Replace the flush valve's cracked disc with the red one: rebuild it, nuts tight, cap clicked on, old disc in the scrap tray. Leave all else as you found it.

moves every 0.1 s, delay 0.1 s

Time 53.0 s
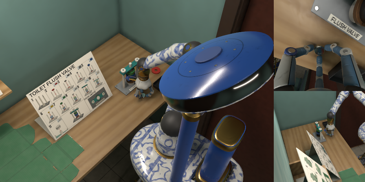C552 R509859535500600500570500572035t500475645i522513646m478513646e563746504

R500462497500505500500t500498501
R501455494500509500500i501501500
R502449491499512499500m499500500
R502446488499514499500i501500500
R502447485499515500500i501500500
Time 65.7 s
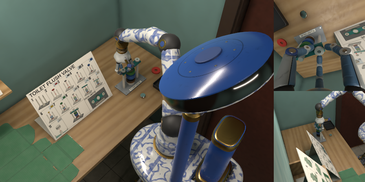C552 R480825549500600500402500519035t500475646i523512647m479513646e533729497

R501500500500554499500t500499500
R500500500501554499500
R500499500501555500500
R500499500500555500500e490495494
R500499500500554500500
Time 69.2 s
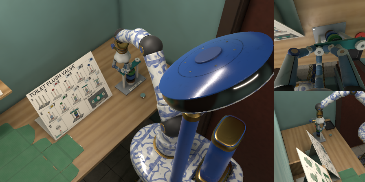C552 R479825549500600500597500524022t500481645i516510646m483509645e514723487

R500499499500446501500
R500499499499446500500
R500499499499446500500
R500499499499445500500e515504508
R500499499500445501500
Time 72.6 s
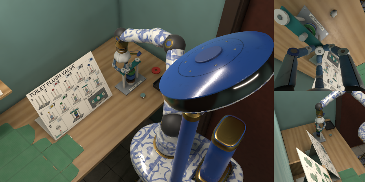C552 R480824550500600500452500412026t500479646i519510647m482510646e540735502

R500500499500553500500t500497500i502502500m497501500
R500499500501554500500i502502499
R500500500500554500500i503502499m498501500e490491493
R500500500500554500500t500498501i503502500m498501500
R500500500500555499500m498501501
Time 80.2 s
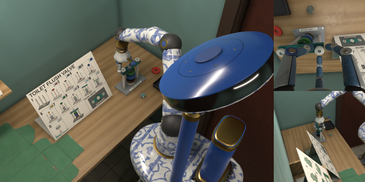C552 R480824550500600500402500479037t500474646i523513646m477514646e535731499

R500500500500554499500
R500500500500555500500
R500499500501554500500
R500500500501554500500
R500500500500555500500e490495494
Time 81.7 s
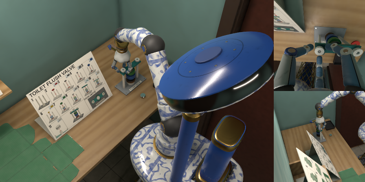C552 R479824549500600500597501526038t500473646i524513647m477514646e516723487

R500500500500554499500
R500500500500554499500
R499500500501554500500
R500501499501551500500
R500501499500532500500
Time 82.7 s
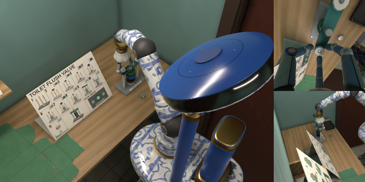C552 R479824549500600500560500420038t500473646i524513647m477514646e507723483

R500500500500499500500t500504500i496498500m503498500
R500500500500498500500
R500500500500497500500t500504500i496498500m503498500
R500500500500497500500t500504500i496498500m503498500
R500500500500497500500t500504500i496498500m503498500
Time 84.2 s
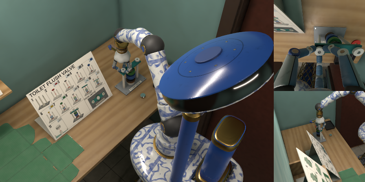C552 R479824549500600500590500543022t500481645i516510646m483510645e516723487

R500499500500446500500
R500499500500446501500
R500499500499445501500
R500499500499445500500e515505509
R500499500500446500500
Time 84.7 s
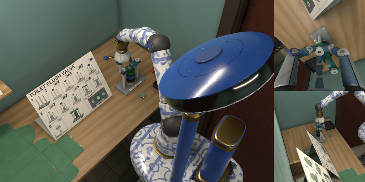C552 R479824549500600500513500599022t500481645i516510646m483510645e522724491

R500499500500446500500
R500499500499445500500
R500499500499445500500
R500499500500446501500
R500500500500446500500e514508509
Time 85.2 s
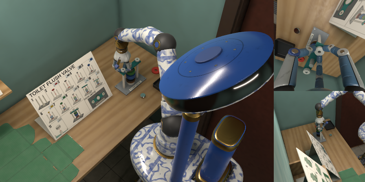C552 R479824550500600500424500565022t500481645i517509646m484510645e529727495

R500500500499446500500
R500500501499446500500
R500500500500446500500
R500500500500446500500m515491491
R500500500499446500500e512511508
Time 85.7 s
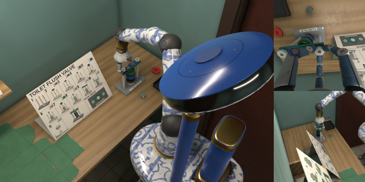C552 R480824550500600500404500473022t500481645i517508646m484510645e535731499

R500500500499446500500
R500500500500445500500
R500500500500457500500i482492491m514490492
R500500500500478500500
hold
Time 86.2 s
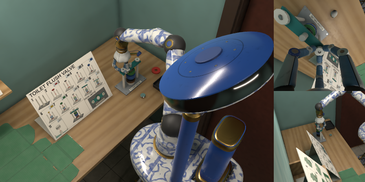C552 R480824550501600500459500409022t500481645i517509646m484509645e540735502

hold
R500497500t500508496i489494494m509494495
R500495500
hold
Rt500508497m510494495
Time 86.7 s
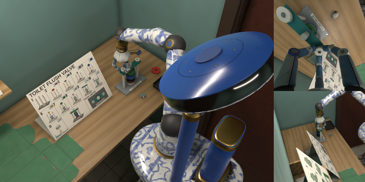C552 R480823550500600500460500408022t500481645i517509646m483509645e541735502

hold
hold
hold
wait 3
R500497500
R500493500
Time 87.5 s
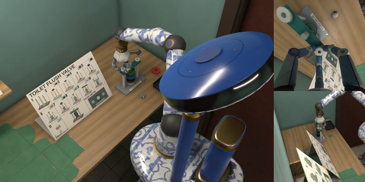C552 R480823550500600500460500408023t500481646i516509646m483509645e541735502

R500490500
R500489498500502500500
R498490489500513500500e502491493
R497493478500525500500
R496503471500537500500t500510496i489493495m511494495
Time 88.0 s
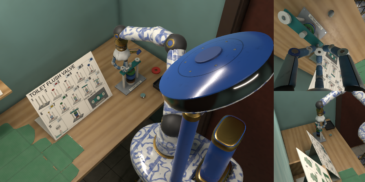C552 R479818547500600500449500414023t500481646i516509646m483509645e541732500

R496514470500545500500t500511495i487492493m513493493
R496521473500548500500t500513494i485491492m515491492
R497522477500548500500i484490491
R498523480500549500500e487494494
R498524483500549500500i483491491
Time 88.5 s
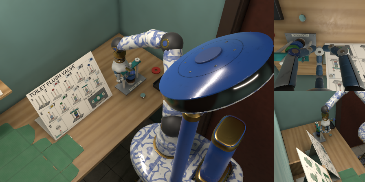C552 R477827533500600501402501478022t500481646i517509646m484509645e536724493

R498525486500549500500
R498525487500549500500
R499527489500549501500
R499529490500549501500
R499531492500548500500
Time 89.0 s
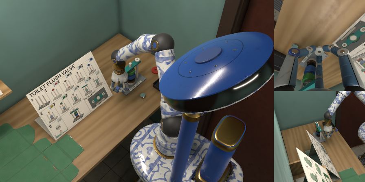C552 R476841526500600500422500563022t500481646i517509646m484509645e526723491

R499534494500547500500
R500536496501543500500e477515506
R500534497501535500500
R500525498500521500500
R500514499500508500500
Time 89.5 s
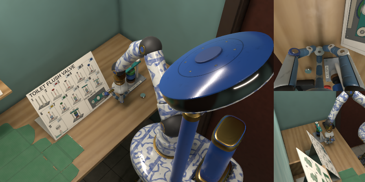C552 R476858523500600500481500598022t500481646i517509646m484509645e514730493

R501509500t500511495i486493493m512492494
R500508500t500509496i489494495m509494495
R500505500
hold
Ri488493494m510493495
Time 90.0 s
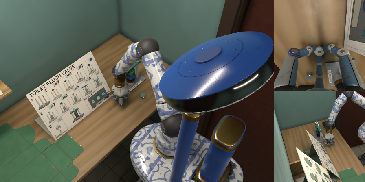C552 R476863523500600499489501599022t500481646i517509646m483509645e511733495

Rt500511495i486492493m512492494
R500501500t500513494i483491491m515490492
R500502500
R500503500
Rm515491492
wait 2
R500501500t500507497i492495496m508495496
R500500500t500499500i499500500m501500500
Ri501500500m499500500
Rt500499500i501501500m499501500
R500500500t500498500i501501500m498501500
R500497500t500497500i502501500m498501500
R500489500t500495500i506503500m495503500
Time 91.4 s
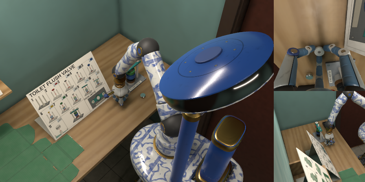C552 R476863523500600500488501599027t500478646i518510646m481511645e511733494

R501481500500501500500t500495501m496503501
R508475497500509500500m497502501
R516471494500519500500i502501501m498501501
R523465499500530500500t500499500
R526461506500539499500
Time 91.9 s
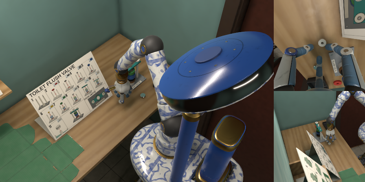C552 R480851522500600500507500600039t500473647i524513646m477513646e515725489

R526462514500546499500
R524465520500549499500e512485485
R522468524500550500500
R520471527500549500500
R517474528500548500500
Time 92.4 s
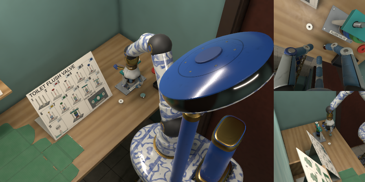C552 R492834530500600500574500567040t500472646i525514647m476513647e522714479

R516476530500549499500
R516477533500550499500
R514478536500549499500
R511480540500549500500
R509483543500548500500e494517519
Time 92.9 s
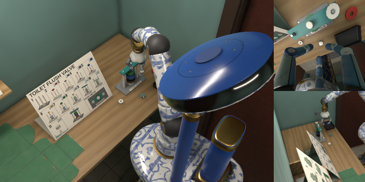C552 R501820548500600499597500475040t500472646i525514647m476513647e520715480

R504488546501545499500e492524525
R498494546501540499500
R492503536501528500500
R490509523501516500500
R493508510501507500500
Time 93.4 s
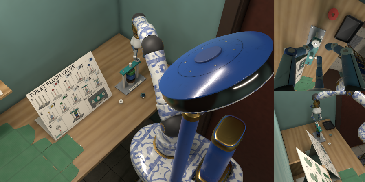C552 R501817569500600499560499420040t500472646i525514647m476513647e516728492

hold
R500500500501500500500
hold
R500501500
R498507500500500500500
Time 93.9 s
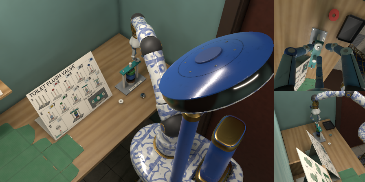C552 R500818571500600500556500417040t500472646i525514647m476513647e514731494

R498513499
R498515499
R499513500
R500511500
R500509500
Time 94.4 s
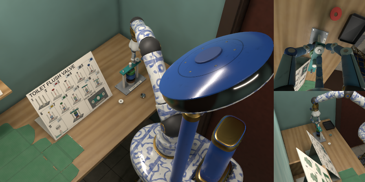C552 R499824571500600500556500417040t500472646i525514647m476513647e513733495

R500506500
hold
Rm499501501
hold
R501502500
R501500500m498501501
R500498500
R500498500m498501501
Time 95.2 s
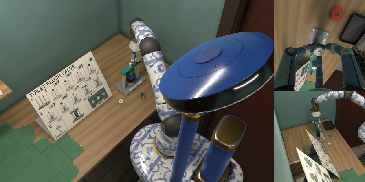C552 R499826571500600500556500417040t500472646i525514647m476513646e513734496

Rm499501501
Rm501500500
hold
Rt500502500i497499500m503498500
R500499500500499500500t500505500i495498500m505497500
R500499500500498500500i495498500m505497500
R500500500500497500500t500505500i495497500m505497500
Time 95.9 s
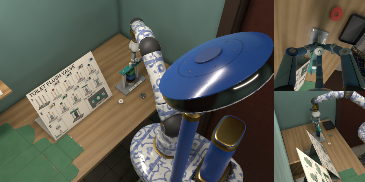C552 R499825571500600500557500418033t500476646i521512647m479512647e513734496

R500500500500497500500t500505500i496497500m504497500
R500500500500497500500t500505498i493496497m508496497
R500500500500498500500t500512494i483490491m517491491
R500500500500498500500t500515493i480489489m519489489
R500499500500494500500i481489489
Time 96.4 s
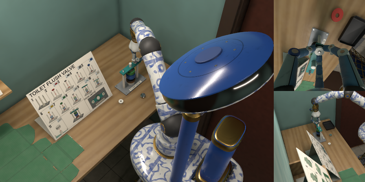C552 R499825571500600500561500421022t500481645i517510646m484509646e513734496

R500499500500477500500i481488489m519490489
R500499500500459500500t500514493
R500499500500449500500t500515493i480487488m521489488
R500499500500447500500t500517491i478486485m523488485
R500499500499447500500t500519490i476484483m525486483e515499504
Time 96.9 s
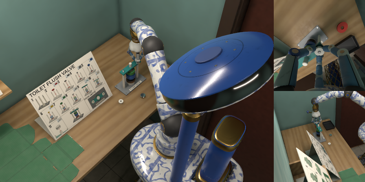C552 R499825571501600500592500461022t500481646i516510646m484509646e516733496

R500499500499447501500t500520489i475484482m526486482
R500499500499447501500
R500499500500447500500i475484482m527486482
R500499500500448500500
R500499500500447501500
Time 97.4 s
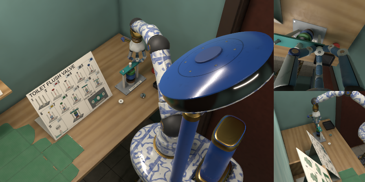C552 R499825571501600500579499561021t500482645i516510646m484509646e523733498

R500499500499447501500
R499499500499447500500
R499499500500447500500
R500499500500448500500e514503504
R500499500500447500500
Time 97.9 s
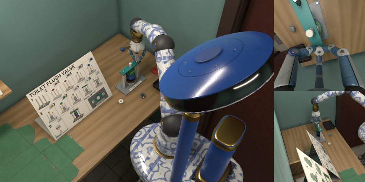C552 R499825571500600500496500600021t500481645i516509646m484509646e528734500

R500499500499447500500
R499499500499448500500
R499500500499447500500
R500500500500447501500
R500499500500447501500
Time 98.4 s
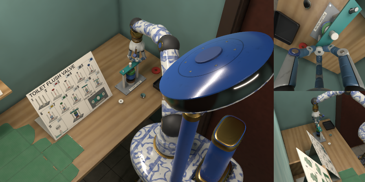C552 R499825571500600500415500553021t500481645i516509646m484509646e534736502

R500499500500447500500
R500500500500447500500e511507505
R500500500500447500500
R500499500500447500500
R500500500500447500500
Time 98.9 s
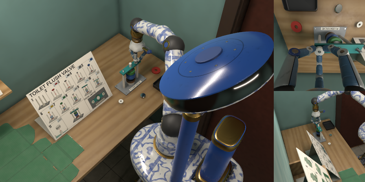C552 R499825571500600500408500461021t500481645i516509646m484509646e540739504

R500500500499451500500
R500499500500469500500
R500500500500488500500
hold
hold
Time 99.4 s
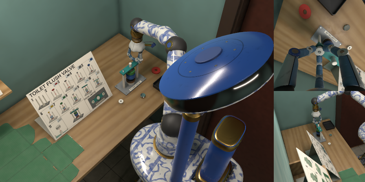C552 R499825571500600500444500417021t500482645i516509646m485509646e543741505

R500498500500502500500t500516492i480487487m520489487
R500497500500503500500t500505498i493495497m507496497
R500497500500503500500t500499500i500501500m499500500
R500497500500506500500t500499500i500501500m499500500
R500498500500524500500t500499499i501501499m499500499e498498499
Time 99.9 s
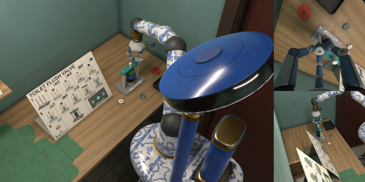C552 R499825571500600500440500420025t500480646i518510647m483510646e542741505

R500499500500543499500t500498499i501501499m499501499
R500500500500552499500t500495500i503502500m495503500
R500500500501554500500t500494501i504503500m494503500
R500500499501555500500t500496501
R500499499500555500500m498501501e492495497
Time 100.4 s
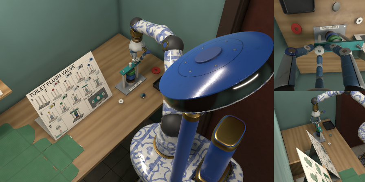C552 R499824571500600500402500478034t500475646i521512646m479513646e539738504

R500499500500555500500i501500501
R501500500500555500500
R500500500500554500500
R500500500500554500500
R500500500500555500500
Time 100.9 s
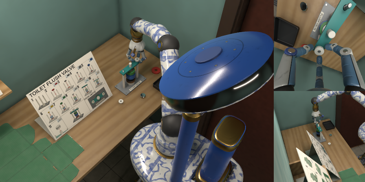C552 R499824571500600500436500577038t500473646i523513647m477514647e533735502

R500500500500554500500e491497497
R500499500501554499500
R500499500501555499500
R500500499500555500500
R500500499500555500500
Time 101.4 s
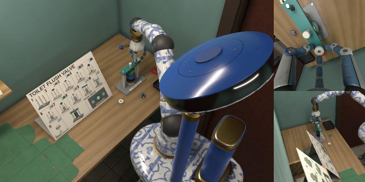C552 R499824571500600500530500595038t500473646i523513647m477514647e527733500

R500500500500554500500e491499497
R500499500501554500500
R500499500501554500500
R500499500500555500500
R500500500500555499500
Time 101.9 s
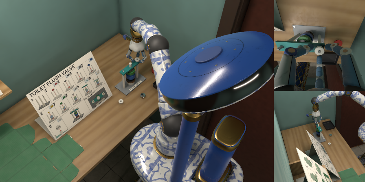C552 R499824571500600500596500527038t500473646i523513647m477514647e522732498

R500500500500554499500
R500500499501554500500e491500497
R500500500501554500500
R500501500500555500500
R499501500500551500500
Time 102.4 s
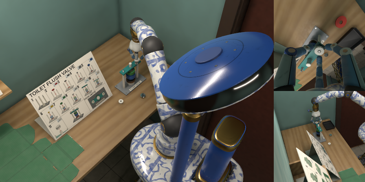C552 R499824571500600500575500434038t500473646i523513647m477514647e516733496

R500501500500532499500
R500500500500512499500
R500500500
hold
Rt500502501i497498500m503498500
R500500500500499500500t500504501i495497500m505497500
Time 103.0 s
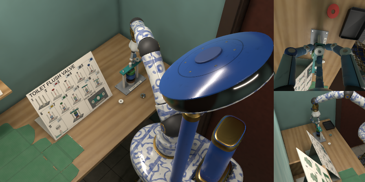C552 R499825571500600500544500410038t500473646i523513647m477514647e512734495

R500500500500498500500t500505500i495497500
R500500500500497500500t500506500i495498500m505497500
R500500500500497500500t500504499i496498498m504497498
R500500500500497500500t500507497i490495495m509494495
R500500500500493500500t500510495i486492492m513493493
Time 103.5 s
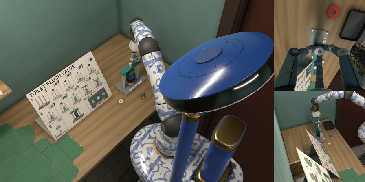C552 R499825571500600500547500412025t500479647i518510647m483510647e512734495

R500499500500476500500i487492493
R500499500500458501500
R500499499500448501500i487491493
R500499500500445500500t500510495i485490492m515492492e515497504
R500499500500445500500t500512494i483489490m516491491
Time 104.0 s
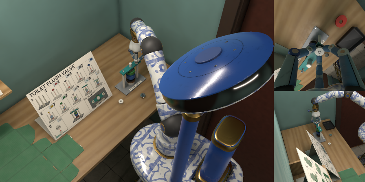C552 R499825571500600500585500448022t500481646i517510646m484509646e515733496

R500499500499445500500m517491491
R500499500499446500500
R500499500500445501500t500512494
R500499500500446501500
R500499500500446500500
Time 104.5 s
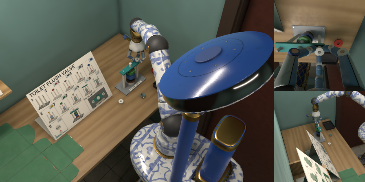C552 R499825571500600500590500543022t500481645i516510646m484509646e522733498

R499499500499446500500
R499499500499446500500
R500499500499445500500e515504505
R500499500500445501500
R500499500499445501500
